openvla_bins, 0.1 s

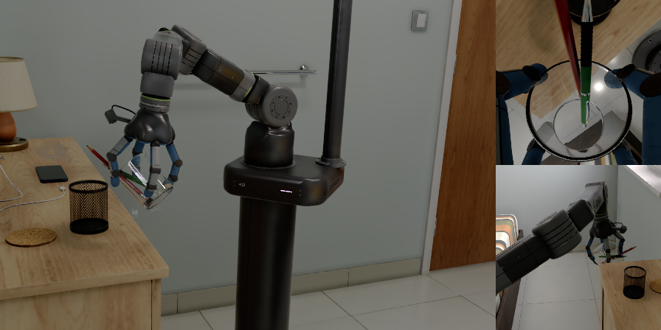R -215 34 1291, -19 96 22, 89 7 45, 91, tips 0 -54 147, 47 2 146, 2 54 147, -53 -2 147. Camera 488, 4 -97 -25

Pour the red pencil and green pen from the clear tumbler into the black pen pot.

128 128 127 125 129 125 130 128 128 128 128 128 128 128 128 128 128 128 128
